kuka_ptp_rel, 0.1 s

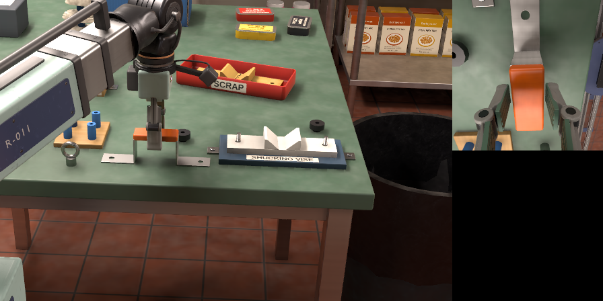R joints 29 100 47 47 0 -100 -119, 528 -267 51, 0 0 -100, -100 0 0, 41. Torso joints 554. Base. Camera -663 -397 653, 89 0 -46, 2 -100 4

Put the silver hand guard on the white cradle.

GRIP(0.9)
